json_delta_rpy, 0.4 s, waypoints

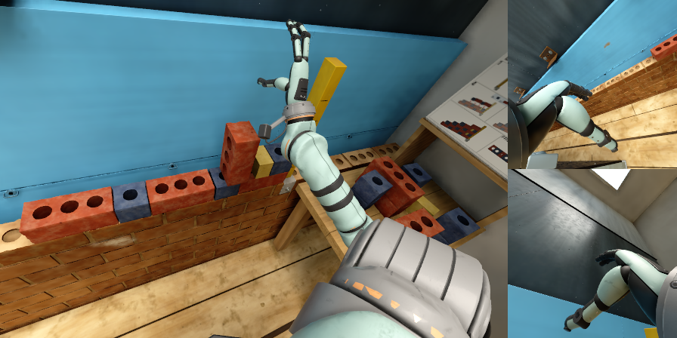R 454 -477 1061, 97 -21 8, -14 -26 96, 81, tips 12 -20 98, 18 99 98, 4 100 99. L 318 457 1119, 0 0 -100, -100 0 0, 81, tips 13 10 103, 18 -89 104, 3 -90 105. Base. Head -49 38. Camera 188 -65 1243, 33 -59 -73, -73 -66 20

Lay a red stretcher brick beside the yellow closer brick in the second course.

{"right": {"position": {"x": -10.0, "y": 20.1, "z": -54.8}, "rotation": {"roll": 9.6, "pitch": 17.0, "yaw": 29.9}, "thumb": {"thumb_x": 0.0, "thumb_y": -0.2, "thumb_z": -0.1}}, "left": {"position": {"x": 0.0, "y": -0.1, "z": 0.2}}, "base": {"forward": 0.2, "left": 0.0, "turn_left": 0.0}}
